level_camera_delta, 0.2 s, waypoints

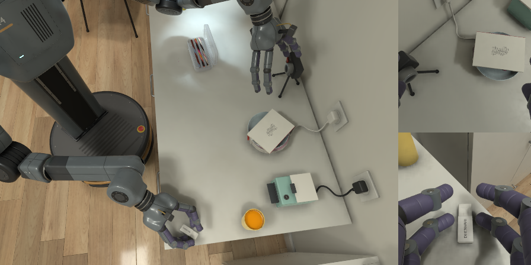R -14 870 44, 69 59 -42, -52 0 -86, 29, tips 22 -23 176, 22 24 176, -22 24 176, -22 -25 176. L 268 675 529, 45 82 -35, -62 0 -79, 151, tips 22 92 173, 22 -92 173, -22 -92 173, -22 92 173. Camera 1664, 1 91 41, 100 -1 0

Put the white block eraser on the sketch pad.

R500510500500500500492t500501499i500497499m500497499r500502499 L500500500t500500501i500500500m500500500r500501500
